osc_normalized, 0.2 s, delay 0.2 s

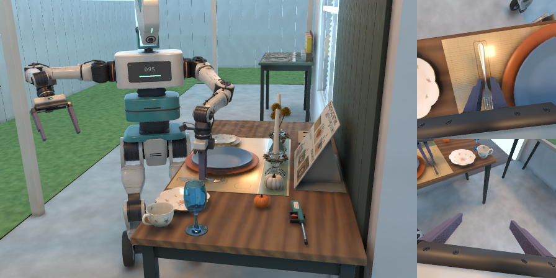R 470 -367 198, 52 33 -79, 53 -85 0, 128. L 597 192 26, -6 -2 -100, -95 32 5, 20. Base. Camera 2140 33 679, -94 11 -31, 13 99 -3

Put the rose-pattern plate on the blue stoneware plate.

[0.000, 0.000, 0.000, 0.000, 0.000, 0.000, -1.00, 0.011, 0.048, 0.149, -0.038, -0.068, 0.052, 0.69, 0.000, 0.000, 0.000]
